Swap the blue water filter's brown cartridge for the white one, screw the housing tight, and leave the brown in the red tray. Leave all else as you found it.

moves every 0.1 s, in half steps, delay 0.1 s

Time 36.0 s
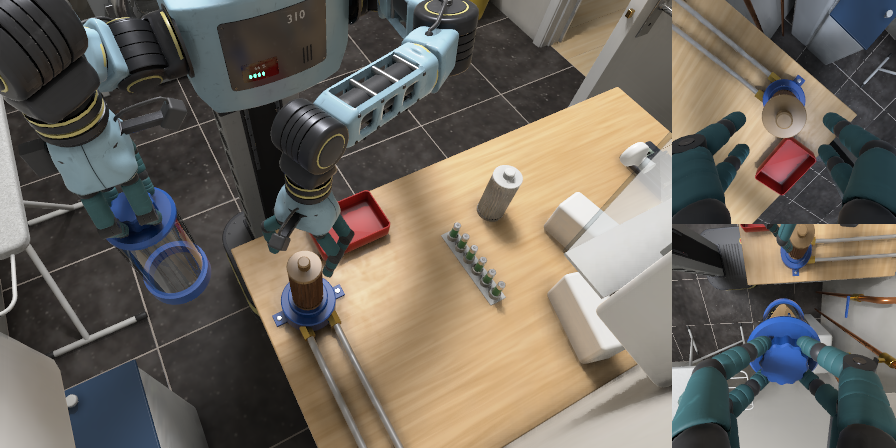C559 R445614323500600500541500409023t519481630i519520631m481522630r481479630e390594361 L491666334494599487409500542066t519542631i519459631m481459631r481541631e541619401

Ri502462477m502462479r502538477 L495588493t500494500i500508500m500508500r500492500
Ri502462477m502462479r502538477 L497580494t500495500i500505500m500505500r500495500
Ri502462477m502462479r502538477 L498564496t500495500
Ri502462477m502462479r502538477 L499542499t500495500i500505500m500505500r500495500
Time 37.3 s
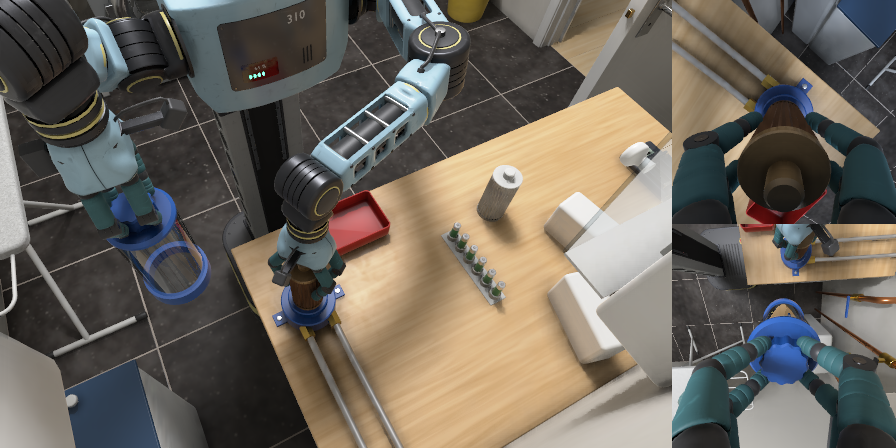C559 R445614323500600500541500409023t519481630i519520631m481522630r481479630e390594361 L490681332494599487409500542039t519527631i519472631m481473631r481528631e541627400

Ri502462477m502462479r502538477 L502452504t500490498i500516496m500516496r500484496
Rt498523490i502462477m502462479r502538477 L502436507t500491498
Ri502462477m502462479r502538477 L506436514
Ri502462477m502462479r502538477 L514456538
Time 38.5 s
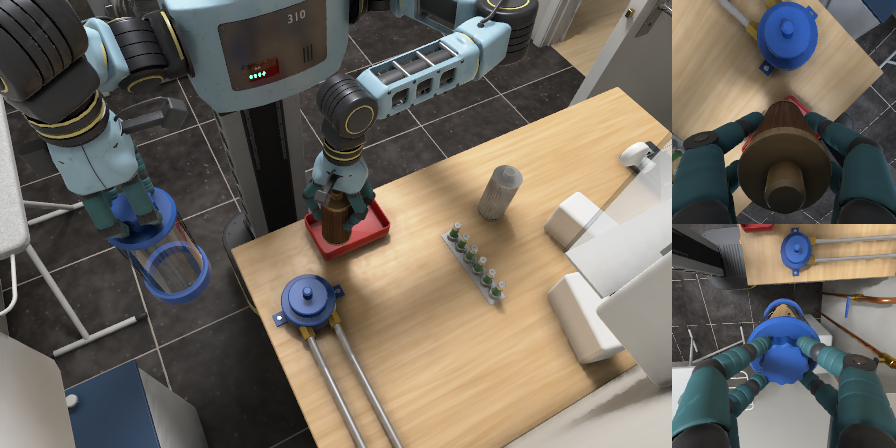C559 R445614323500600500541500409023t519481630i519520631m481522630r481480630e389594361 L504677366495599486407500536037t519526631i519473631m481474631r481527631e570622417

Ri502462477m502462479r502538477 L526516564
Ri502462477m502462479r502538477 L514508538503498500500
Ri502462477m502462479r502538477
Rt499523491i502462478m502462479r502538477
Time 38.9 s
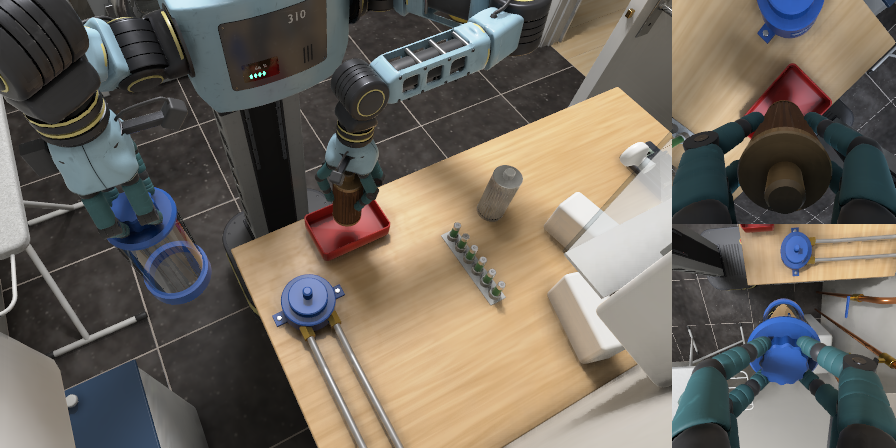C559 R445614323500600500541500409023t519481630i519520631m481522630r481480630e390594361 L507679374495599487406500535037t519526631i519473631m481474631r481527631e575623422

Ri502462478m502462479r502538477
Ri502462477m502462479r502538477
Rt499523490i502463477m502462479r502538477
Ri502463477m502462479r502538477 L500510503
Ri502463477m502462479r502538477 L500532503e501510499
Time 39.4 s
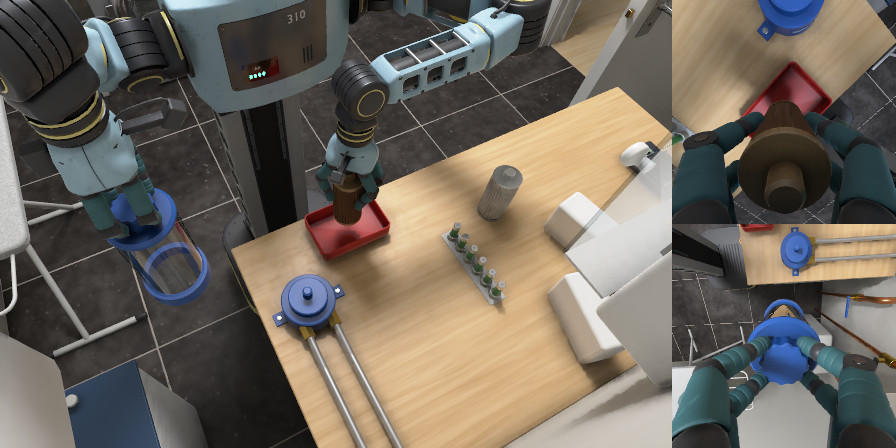C559 R445614323500600500541500409023t519480630i519520630m481522630r481479630e390594361 L507679374495599487406500535037t519526631i519473631m481474631r481527631e575624422

Ri502463478m502462479r502538477 L502552504e500516497
Ri502463478m502462479r502538477 L500562506
Ri502463478m502462479r502538477 L500558506497500500500
Ri502463478m502462479r502538477 L500546506
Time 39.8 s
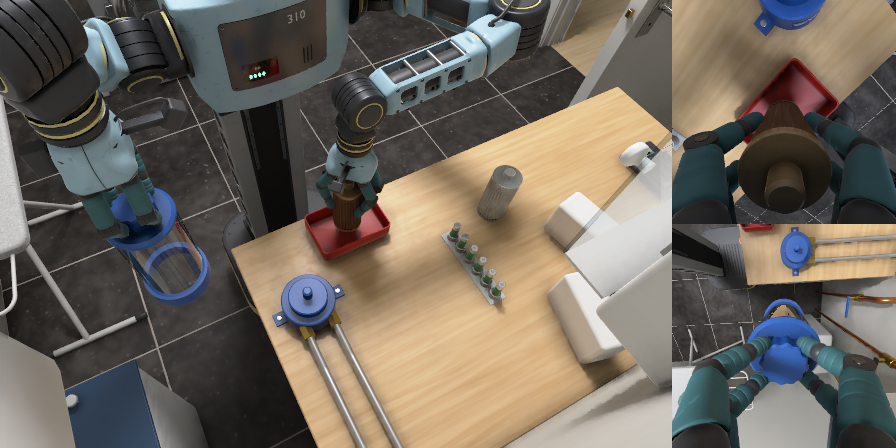C559 R445614323500600500541500409023t519480630i519520630m481522630r481479630e390594361 L507688374495599488406500535037t519526631i519473631m481474631r481527631e575627421

Ri502463478m502462479r502538477 L500530503
Ri502463478m502462479r502538477
Ri502463478m502462479r502538477 L500504503
Ri502463478m502462479r502538477
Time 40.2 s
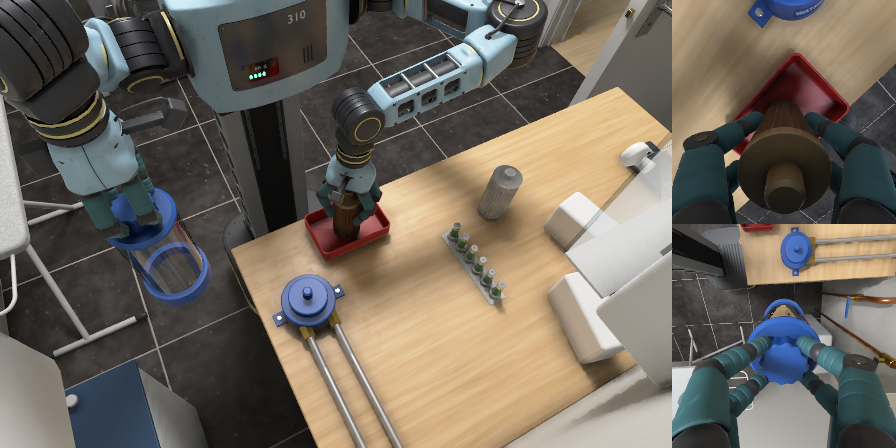C559 R445614323500600500541500409023t519480630i519520630m481522630r481479630e390594361 L507693374495599487406500535037t519526631i519473631m481474631r481527631e575629421

Ri502463478m502462479r502538477
Ri502463478m502462479r502538477
Ri502463478m502462479r502538477 Lt500493498i500511497m500511497r500488497
Ri502463478m502462479r502538477 L500498503t500498499i500504499m500504499r500496499
Ri502463478m502462479r502538477 L500496503t500501500i500499500m500499500r500501500
Ri502463478m502462479r502538477 Lt500503500i500497500m500497500r500503500
Ri502463478m502462479r502538477 L502492504t500505500i500495500m500495500r500505500
Ri502463478m502462479r502538477 L502478507t500517500i500483500m500483500r500517500
Ri502463478m502462479r502538477 L503458508t500516500m500484500
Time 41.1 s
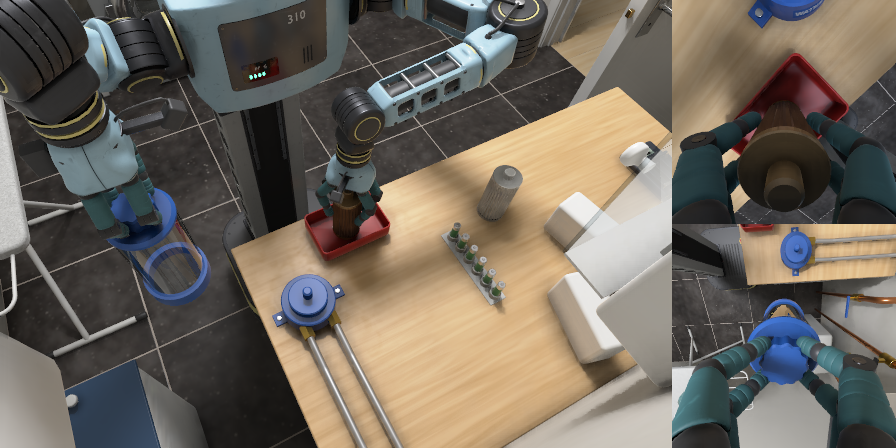C559 R445614323500600500541500409023t519480630i519520630m481522630r481479630e390594361 L507692374495599487406500535046t519531631i519469631m481469631r481531631e575628422

Ri502463478m502462479r502538477 L505432513m500488500r500511500
Ri502463478m502462479r502538477 L505412515t500504500i500495500m500495500
Ri502463478m502462479r502538477 L509400517
Ri502463478m502462479r502538477 L516400518
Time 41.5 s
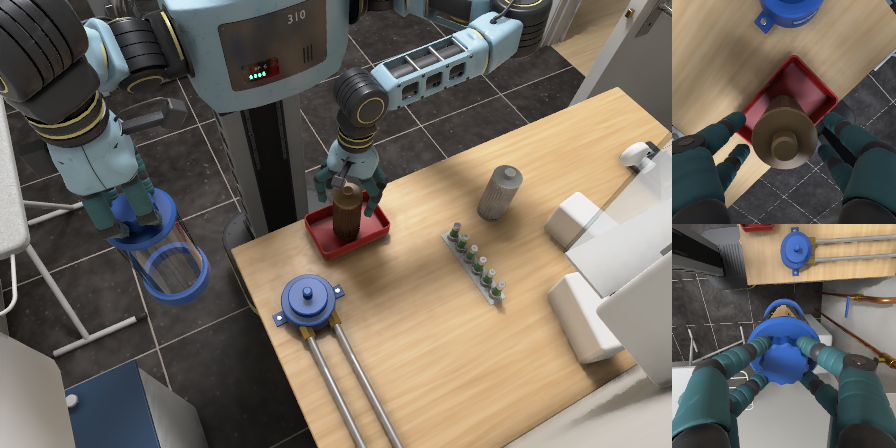C559 R445614323500600500541500409023t519480630i519520630m481522630r481479630e390594361 L508678376495599486406500535074t519545631i519455631m481455631r481545631e576622424

Ri502463478m502462479r502538477 L539420519
Ri502463478m502462479r502538477 L562446521
Ri502463477m502462479r502538476 L592472521
Ri502463477m502462479r502538476 L611488523e549512588
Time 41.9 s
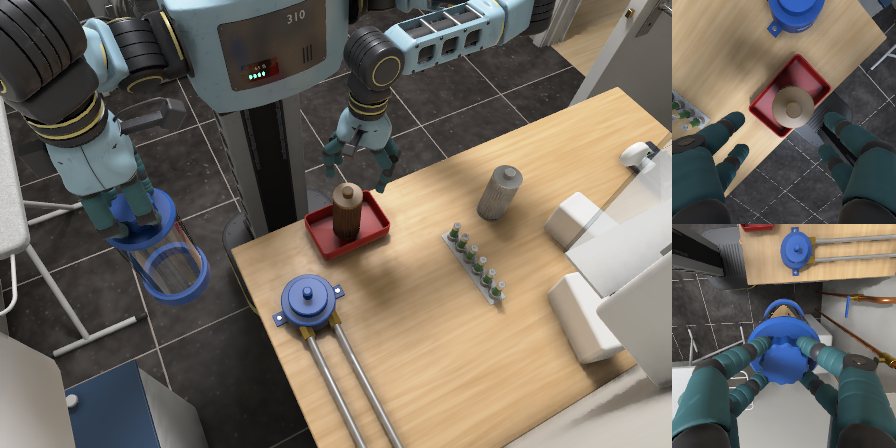C559 R445614323500600500541500409023t519480630i519520630m481522630r481479630e390594361 L515668378495599486406500535075t519546631i519455631m481455631r481545631e581620433

Ri502463478m502462479r502538477 L626498525e547516600
Ri502463478m502462479r502538477 L630500527
Ri502463478m502462479r502538477 L631502525
Ri502463478m502462479r502538477 L631502525
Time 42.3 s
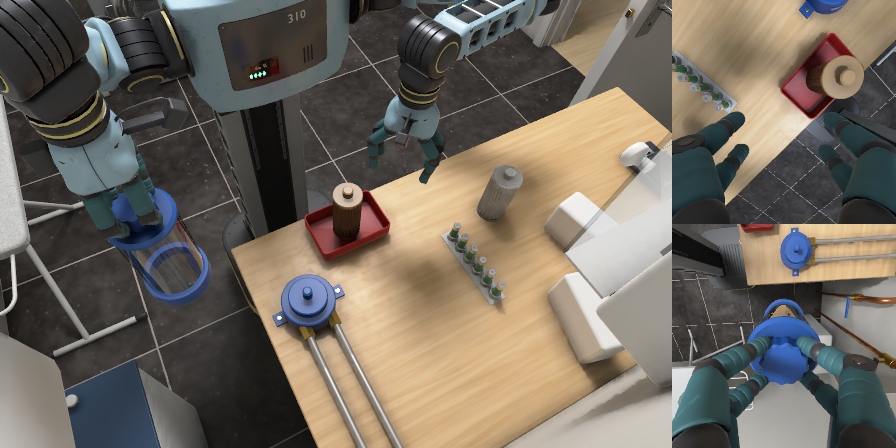C559 R445614323500600500541500409023t519481630i519520630m481522630r481479630e390594361 L536667382494599486406500535075t519546631i519455631m481455631r481545631e589623451

R500498503i502463478m502462479r502538477 L631502525
Ri502463478m502462479r502538477 L631502525
Ri502463478m502462479r502538477 L631502525500502497500
Ri502463478m502462479r502538477 L630502524
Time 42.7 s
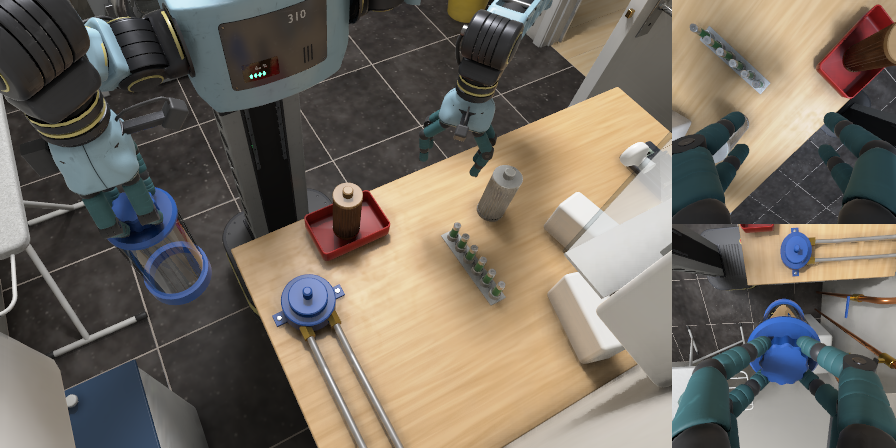C559 R445614323500600500541500409023t519481630i519520630m481522630r481479630e390594361 L559667386494599486406499535075t519546631i519455631m481455631r481545631e591627465

Ri502463478m503462479r502538477 L620500523
Ri502463478m503462479r502538477 L609500521
Ri502463478m503462479r502538477 L584502517
Ri502463478m503462479r502538477 L559502513
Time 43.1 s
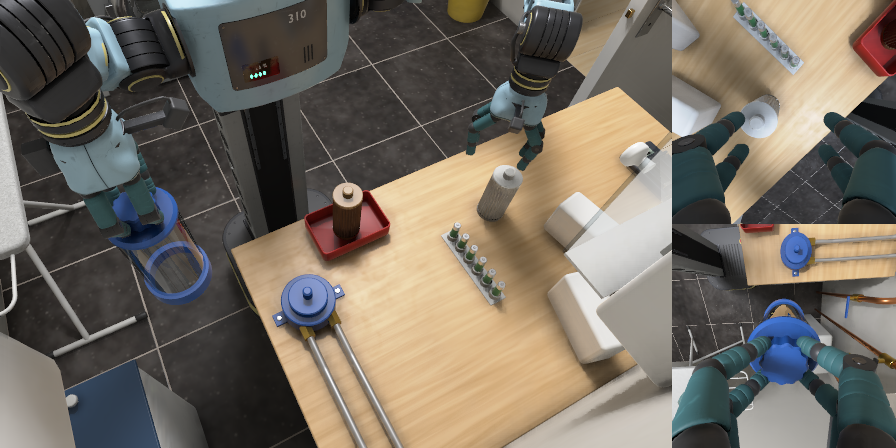C559 R446614323500600500541500409023t519481630i519520630m481522630r481479630e390594361 L581667390494599486407500536075t519546631i519455631m481455631r481545631e591629472

Ri502463478m503462479r502538477 L533500508
Ri503463478m503462479r502538477
Ri503463478m503462479r502538477
Ri503463478m503462479r502538477
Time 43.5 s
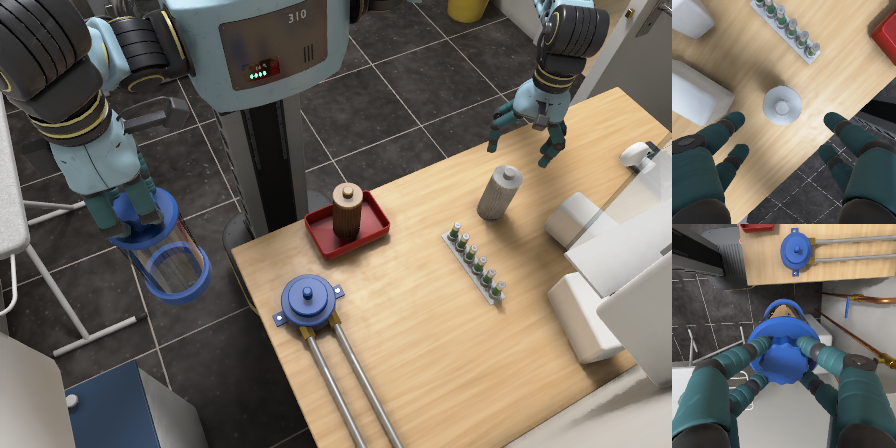C559 R446614323500600500541500409023t519481630i519520630m481522630r481479630e390594361 L585667391495599486407500536075t519546631i519455631m481455631r481545631e590629473

Ri503463478m503462479r502538477
Ri503463478m503462479r502538477
Ri503463478m503462479r502538477
Ri503463478m503462479r502538477 L499500501
Ri503463478m503462479r503538477 L497500500
Ri503463478m503462479r503538477
Ri503463478m503462479r503538477
Ri503463478m503462479r503538477
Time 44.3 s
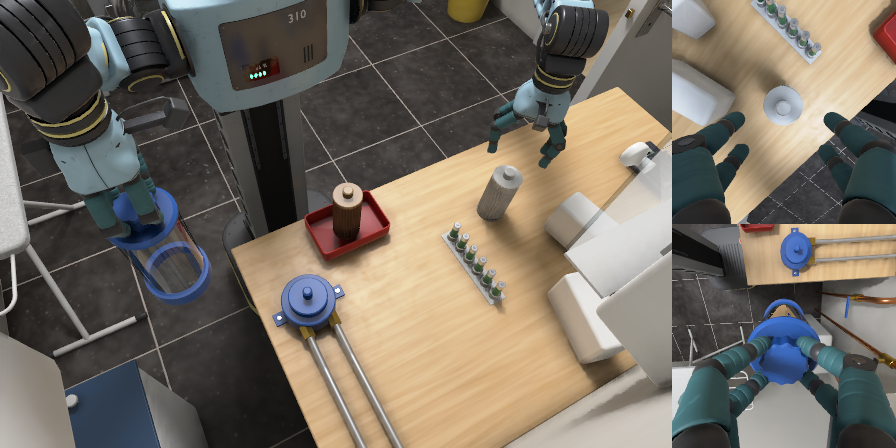C559 R446614323500600500541500409023t519481630i519520630m481522630r481479630e390594361 L585667390495599486407501536075t519546631i519455631m481455631r481545631e590629473

Ri503463478m503462479r503538477
Ri503463478m503462479r503538477
Ri503463478m503462479r503538477
Ri503463478m503462479r503538477 L499512499
Ri503463478m503462479r503538477 L497538492e500498494
Ri503463478m503462479r503538477 L495564485t500495500i500504500m500505500r500495500e502508489
Ri503463477m503462479r503538476 L494582483499500501500e501510487
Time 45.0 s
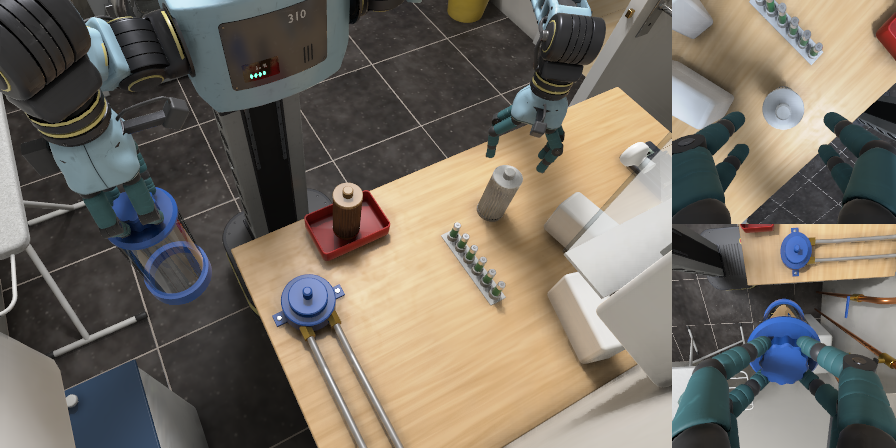C559 R446614323500600500541500409023t519481630i519520630m481522630r481479630e390594361 L585675388495599487407500536071t519543631i519456631m481457631r481543631e591629472

Ri503463477m503462479r503538476 L494590486i500504500r500496500e502518489
Ri503463478m503462479r503538477 L494590489t500497500i500504500m500504500r500496500
Ri503463478m503462479r503538477 L494580492t500493500i500510500m500510500r500490500
Ri503463478m503462479r503538476 L494564495t500495500i500505500m500505500r500495500
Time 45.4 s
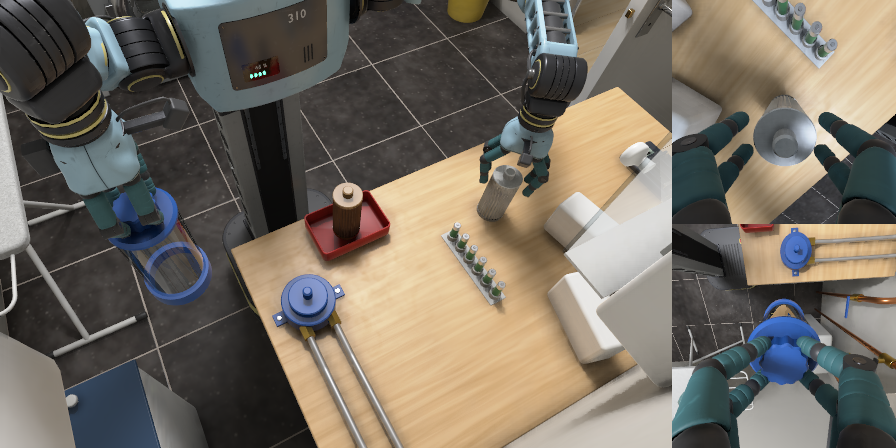C559 R446614323500600500541500409023t519481630i519520630m481522630r481479630e389594361 L584688386494599486407500536061t519539631i519461631m481462631r481538631e591632470

Ri503463478m503462479r503538476 L496544496t500495500i500505500m500505500r500495500
Ri503463478m503462479r503538476 Lt500495500i500505500m500505500r500495500
Ri503463478m503462479r503538476 Lt500495500
Ri503463478m503462479r503538476 Lt500495500i500505500m500505500r500495500
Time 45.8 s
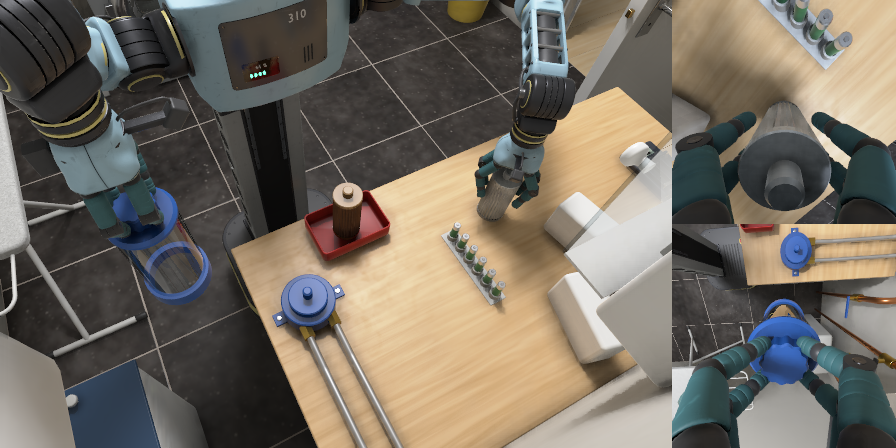C559 R446614323500600500541500409023t519481630i519520630m481522630r481480630e389594361 L583694385494599486407500536048t519532631i519467631m481468631r481531631e591634470

Ri503463478m503462479r503538476 Lt500495500i500505500m500505500r500495500
Ri503463478m503462479r503538476 Lt500495500i500506500m500506500r500494500
Ri503463478m503462479r503538476 Lt500495500i500506500m500506500r500498500
Ri503463478m503462479r503538476 Lt499500500i500502500m500500499r500500499
Ri503463478m503462479r503538476 L499494501t500497499i500506498m500507498r500493498
